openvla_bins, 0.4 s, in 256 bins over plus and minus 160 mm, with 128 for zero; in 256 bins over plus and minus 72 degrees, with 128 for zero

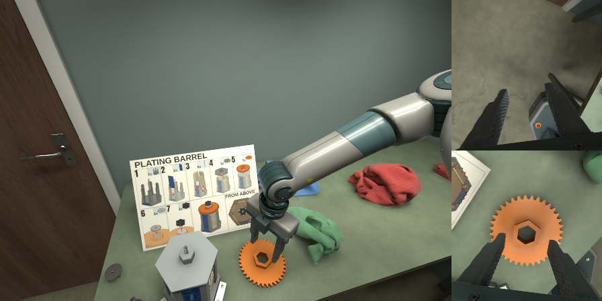R 114 285 565, 0 84 54, 68 40 -62, 67. L -613 204 360, 0 84 54, 72 -37 58, 58. Base. Camera 625, 0 -84 -54

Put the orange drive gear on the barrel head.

128 156 146 128 128 128 133 128 128 128 128 128 128 115 128 128 128
